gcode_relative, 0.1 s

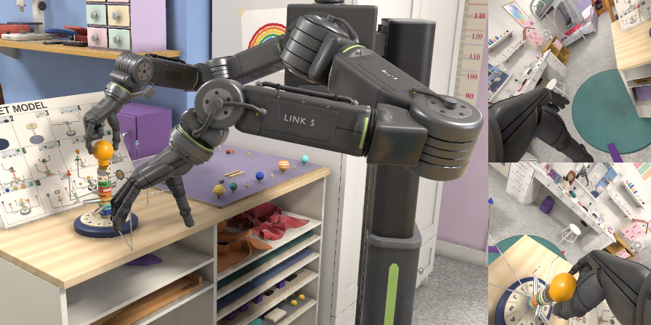R 549 7 195, 0 0 -100, 66 75 0, 33, tips 11 7 105, 12 67 105, 5 38 59, -8 35 52, -18 34 48. L 287 471 216, 0 0 -100, -99 -17 0, 81, tips 13 10 103, 18 -89 104, 3 -90 105, -11 -90 102, -24 -88 86. Base. Camera 57 1223 525, 13 -95 -27, -99 -14 2

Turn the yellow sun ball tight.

T1 G91 G1 X0.0 Y0.0 Z0.0 A0.0 B0.0 C0.0 S33.8
T1 M100 (thumb) -6.7 1.8 0.0
T1 M100 (index) 6.3 -1.9 0.0
